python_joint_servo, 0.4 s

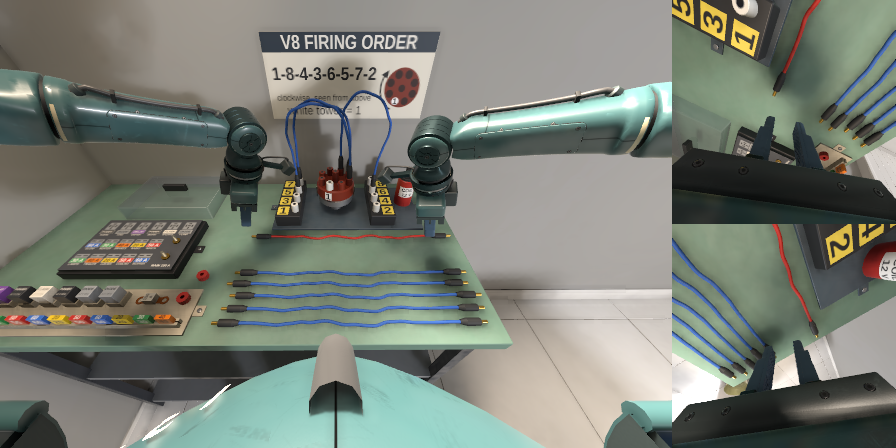R joints 114 35 -119 103 93 -84 -10, 475 -208 117, 12 -29 -95, 95 -24 19, 27. L joints 115 31 -122 94 98 -80 -20, 508 209 116, 9 26 -96, -97 -20 -15, 27. Torso joints 376. Base. Head 0 43. Camera 112 0 459, 73 0 -68, 0 -100 0
right.servo_j([1.993, 0.604, -2.073, 1.805, 1.618, -1.468, -0.183])
right.gripper.move(0.027)
left.servo_j([2.007, 0.534, -2.137, 1.638, 1.707, -1.404, -0.356])
left.gripper.move(0.027)
torso.move(0.376)
base.move(0.000, 0.000, 0.000)
head.move(-0.001, 0.751)

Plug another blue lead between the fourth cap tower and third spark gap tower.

right.servo_j([1.981, 0.551, -2.193, 1.856, 1.567, -1.569, -0.274])
left.servo_j([1.996, 0.410, -2.210, 1.749, 1.679, -1.532, -0.278])
